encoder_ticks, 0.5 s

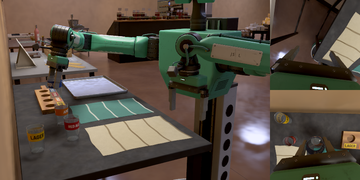R joints 96 48 -84 98 -96 90 -127, 656 -263 1048, 26 0 -96, -6 -100 -1, 57. L joints 100 63 -86 125 101 -98 63, 456 280 1030, 0 0 -100, 0 -100 0, 110. Torso joints 591. Base. Camera 1111 812 1330, -62 -74 -27, -77 64 -1
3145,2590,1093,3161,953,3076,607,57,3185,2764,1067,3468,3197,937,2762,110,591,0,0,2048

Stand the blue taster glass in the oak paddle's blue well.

3139,2748,1107,3199,947,3095,601,51,3185,2764,1067,3468,3197,937,2762,110,591,0,0,2048
